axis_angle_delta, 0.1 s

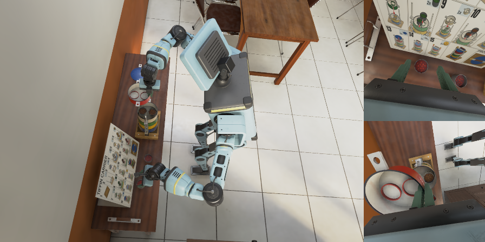R 484 9 339, 0 -1 -100, -100 0 0, 4. L 496 461 124, 46 0 -89, 0 -100 0, 67. Base. Camera 383 841 1586, -7 -47 -88, -99 -4 10

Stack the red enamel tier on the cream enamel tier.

right position: -0.8 2.1 -0.4; rotation: 0.55 -0.83 0.07 0.2; gripper: 0.0
left position: 0.0 0.0 0.0
base: 0.0 0.0 0.0
